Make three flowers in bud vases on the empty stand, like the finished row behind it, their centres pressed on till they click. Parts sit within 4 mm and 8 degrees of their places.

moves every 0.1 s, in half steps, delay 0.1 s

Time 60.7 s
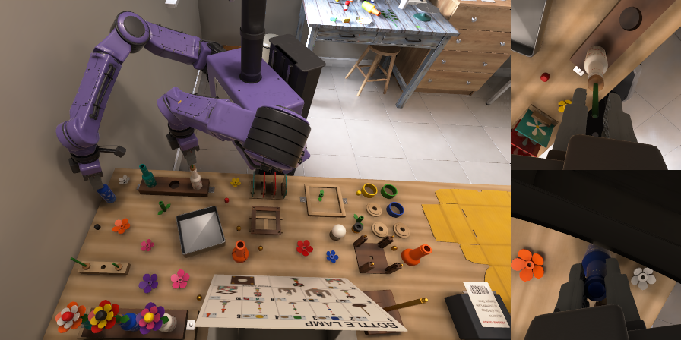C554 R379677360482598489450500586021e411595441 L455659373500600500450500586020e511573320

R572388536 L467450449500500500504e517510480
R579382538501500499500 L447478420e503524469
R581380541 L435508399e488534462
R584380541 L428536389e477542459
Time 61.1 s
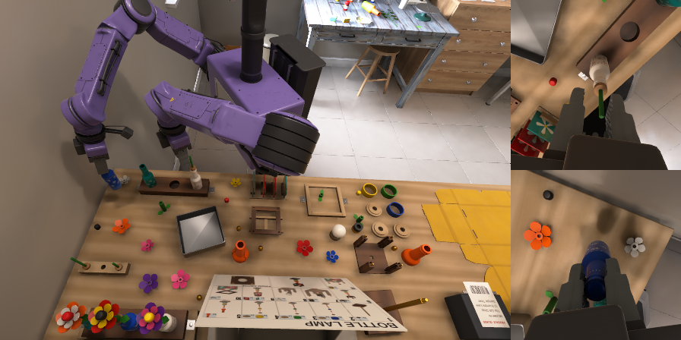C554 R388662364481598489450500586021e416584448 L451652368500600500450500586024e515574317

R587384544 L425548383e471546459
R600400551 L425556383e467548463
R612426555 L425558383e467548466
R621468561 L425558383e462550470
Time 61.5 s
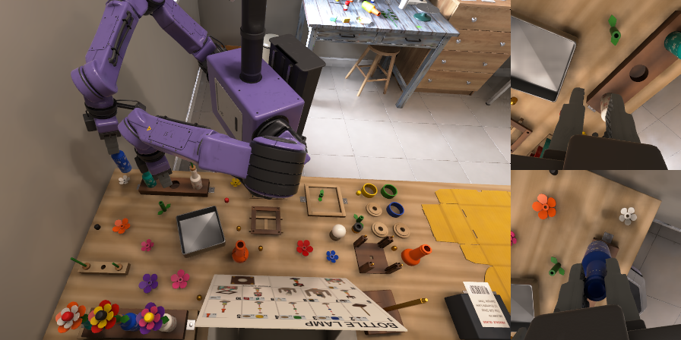C554 R403643371482598489450500586021e424574457 L439659349500600501449499586024e511581311

R622510560 L425558383e459550473
R609558555 L424558381e457552475
R593594547 L424560381e455554480
R577620539 L423560383e451556484
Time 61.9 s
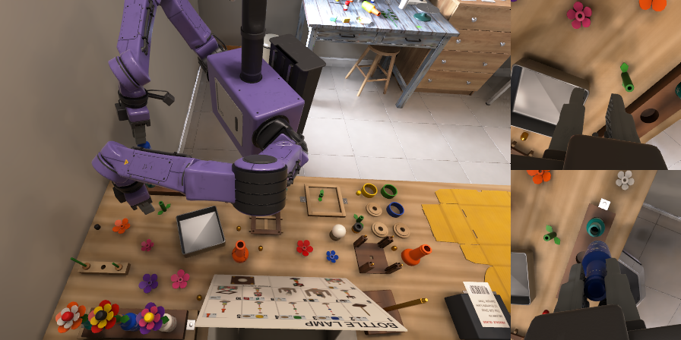C554 R421644379481598489450500586021e431568466 L428667332501600501449500586024e505588307

R566628534 L424560384e448556489
R555618528 L424558384e444558494
R544596522 L427556387e442560498
R529564516 L435550399e445558501
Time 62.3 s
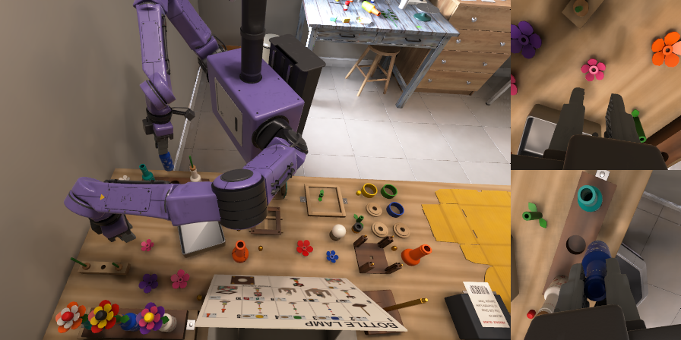C554 R430663384482598490450500587021e433567463 L416676314501600501449500586024e497597305

L445542417e453552504
L464528446
hold
hold
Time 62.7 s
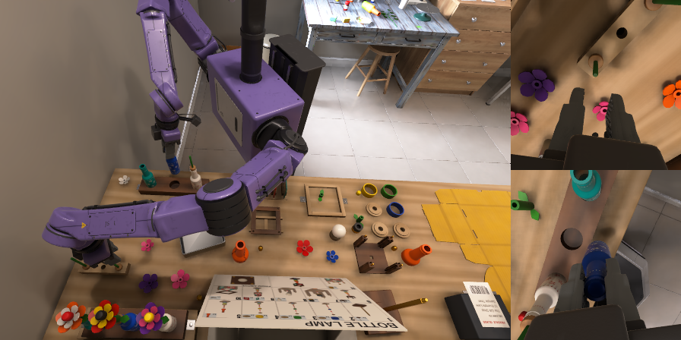C554 R433669386482598490450500586021e433567460 L408682302501600501449500586024e489605305

hold
L499500499
hold
R499500496
R500504477
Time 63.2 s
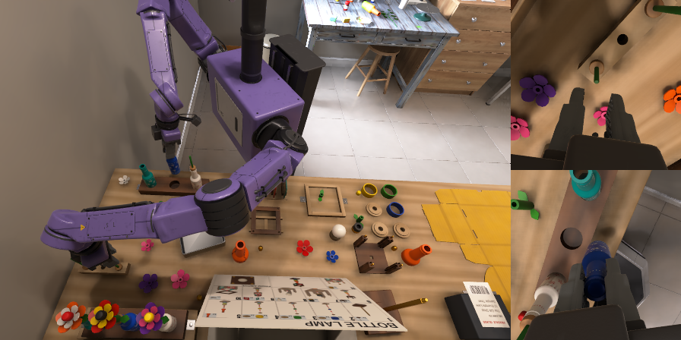C554 R433669386482598490450500586021e433567460 L408682301500600500449500586024e489606305

R501506455 L500500500
R501510435 L496506499
R501510426e497518433 L492514494
R501514443e495518446 L489520491
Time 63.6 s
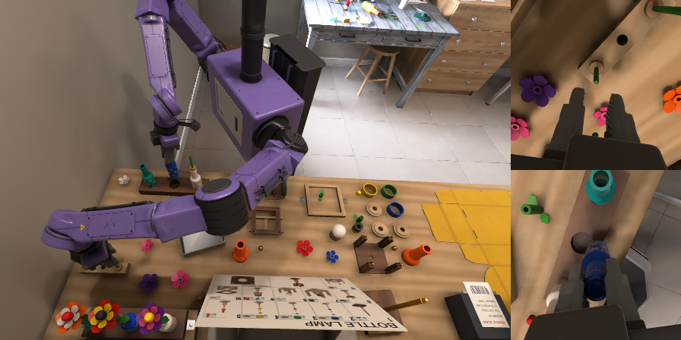C554 R433670379482598490450500587021e433568455 L407683301500600500449500586024e489606305

R501516466 L489524491
R502516487 L492528494
R500516497 L494530497
R500516500 L497532500
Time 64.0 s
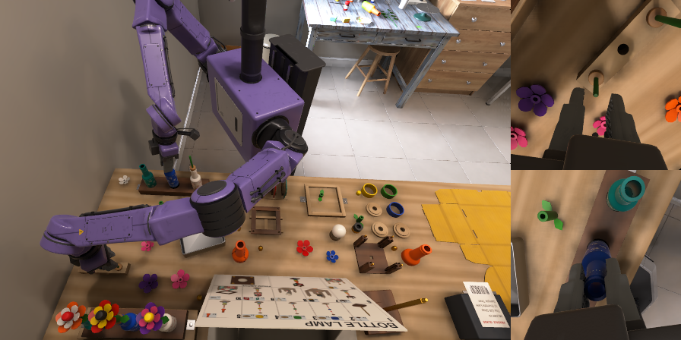C554 R433672374482598490450500586021e433571448 L406686300500600500449500586024e487608305

R500518500 L499534499
R500524500 L499534499
R500532500 L500532500
R500532500 L500524500
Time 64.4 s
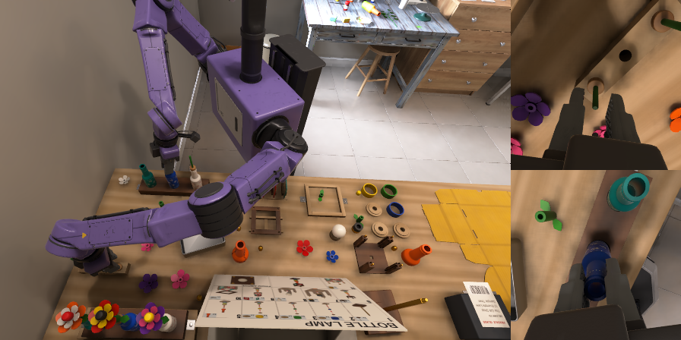C554 R433675374482598490450500586021e433571446 L405691299500600500449500586024e485610306

R501526501 L501516501
L500508500
hold
hold
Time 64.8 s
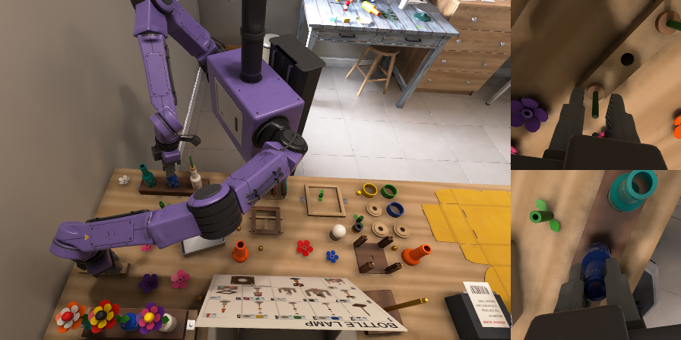C554 R433679374482598490450500586021e433572444 L406694299500600500449500586024e485611306

R500502500500500500512 L500500500500500500476
hold
hold
hold
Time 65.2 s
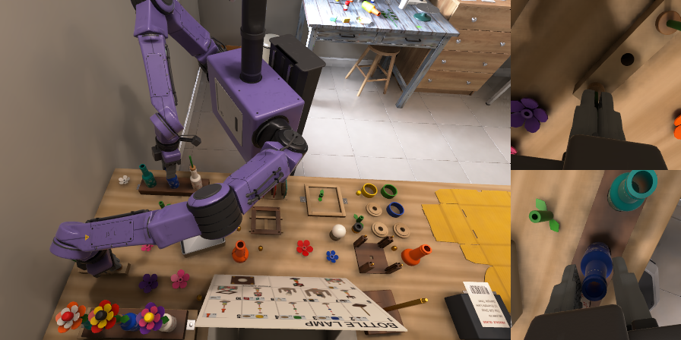C554 R433680374482598489450500586033e433572443 L406694299500600500449500586005e485612306

R500496500 L500498500
R500486500 L500488500
R500474500e494496517 L500476500
R500458500 L501460501
R497444506 L501448507e511478500
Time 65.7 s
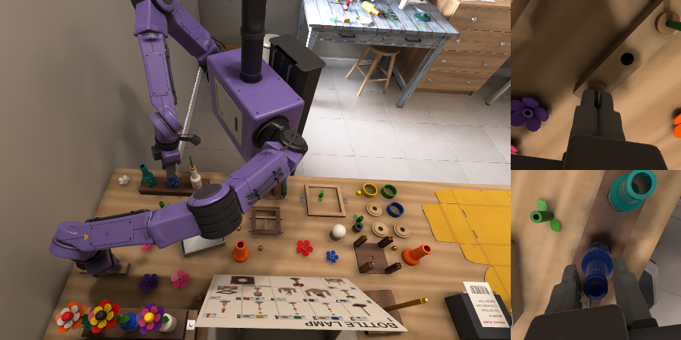C554 R433679374482598490450500586033e433572444 L406694299500600500449500586005e485611306

R488436525 L502444531e511470503
R474438553 L506442561e513462507
R461458586 L509444592e510454513
R449482611 L510444613e508448520
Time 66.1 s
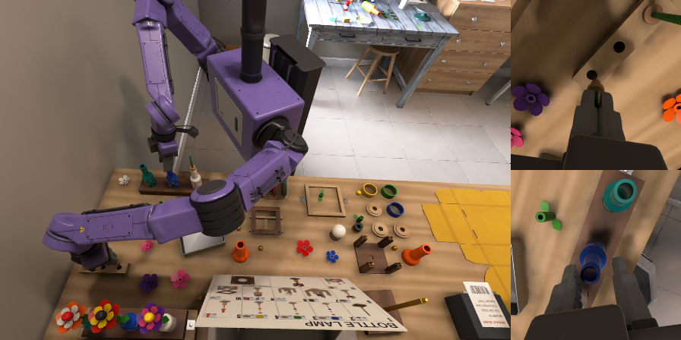C554 R432671375482598489450500586033e432569452 L406686301500600500449500586005e486607306

R442506626 L511444626e502448525
R440520628 L512444630e500448531
R447524615 L512444630e497448537
R458524594 L512444630e494450540
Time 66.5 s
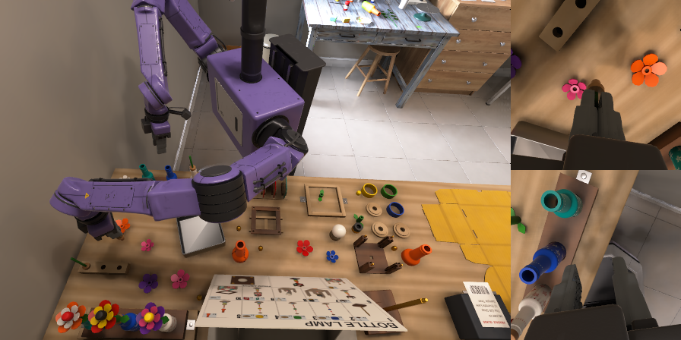C554 R424668393482598489450501586033e429569470 L407677320500600500449500586005e487599309

R472516563 L512444630e491452545
L512446630e488454548
L514446629e488454554
L514446629e486456555
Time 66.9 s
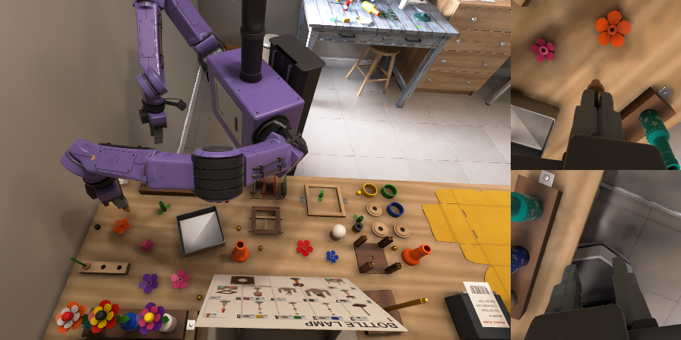C554 R418671405482598489450501586033e427571482 L409668340500600500449500586005e487591316

L514446629e485458559
L512446627e485462562
L511454615e486468558
L510464596e488476548
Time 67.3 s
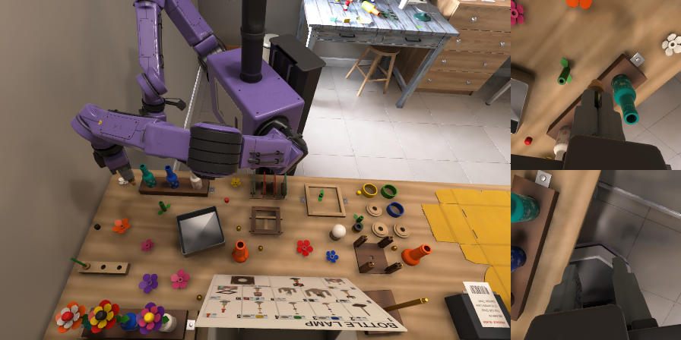C554 R418671406482598489450500586033e427571482 L411660359500600500449500586005e485585324

L506478564
hold
L501496513
hold
